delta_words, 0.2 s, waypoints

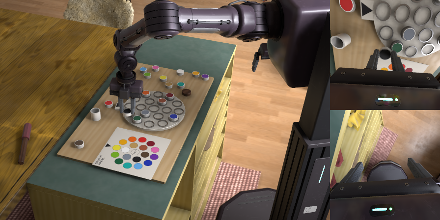R 438 1014 1630, -6 96 26, 98 1 20, 110. L -121 1023 1341, -1 100 0, 99 1 -15, 30. Base. Camera 1100, 1 61 80, 100 -2 0

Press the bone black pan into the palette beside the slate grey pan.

R right 0 L right 51 down 1 away 12 tipaway 0 close 10 B500500500
